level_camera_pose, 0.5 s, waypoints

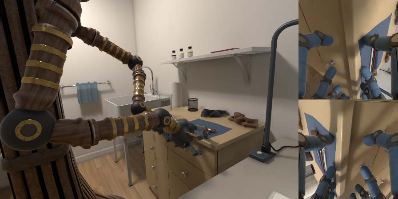R 210 363 718, 63 62 47, -77 55 30, 90, tips 0 -55 179, 55 0 179, 0 55 179, -55 0 179. L 135 363 858, 74 62 28, 16 -56 82, 90, tips 0 55 179, 54 0 179, 0 -54 179, -55 0 179. Base. Camera 494, -1 18 98, 100 7 0
R553591429563562547423555530090t500500500i500500500m500500500r500500500 L534591464574562528516444582090t500500500i500500500m500500500r500500500 B500500500

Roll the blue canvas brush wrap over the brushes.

R552591429563562547422555530089r501501500 L533591464573562528516444582089r501500499
